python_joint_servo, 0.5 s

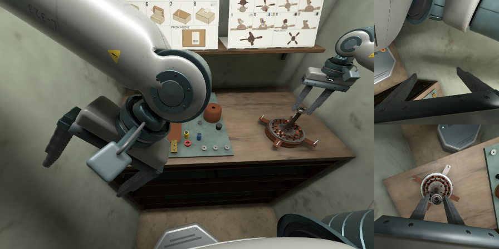R joints 95 83 -81 102 -87 103 -125, 476 -589 170, 1 -1 -100, 59 81 0, 46. L joints 130 4 -96 135 -40 102 -80, 278 146 289, 2 71 -70, 30 67 68, 128. Torso joints 709. Base. Camera 133 -19 554, 67 -13 -73, -19 -98 0
right.servo_j([1.651, 1.456, -1.419, 1.784, -1.522, 1.789, -2.178])
right.gripper.move(0.046)
left.servo_j([2.268, 0.077, -1.670, 2.360, -0.693, 1.784, -1.389])
left.gripper.move(0.128)
torso.move(0.709)
base.move(0.000, 0.000, 0.000)

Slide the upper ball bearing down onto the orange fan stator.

right.servo_j([1.669, 1.448, -1.402, 1.777, -1.512, 1.826, -2.174])
left.servo_j([2.269, 0.078, -1.670, 2.364, -0.692, 1.782, -1.387])
